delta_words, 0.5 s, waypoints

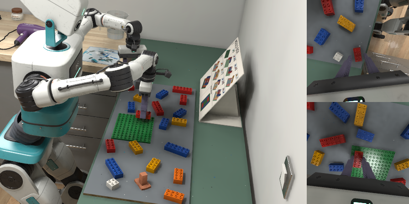R 44 974 1586, -1 100 0, -9 0 -100, 30. L -27 962 1885, 0 100 0, -97 0 -25, 48. Base. Camera 1024, 4 50 87, 100 -9 0

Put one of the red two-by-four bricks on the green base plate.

R down 7 tipaway 0 close 10 L up 1 B500500500
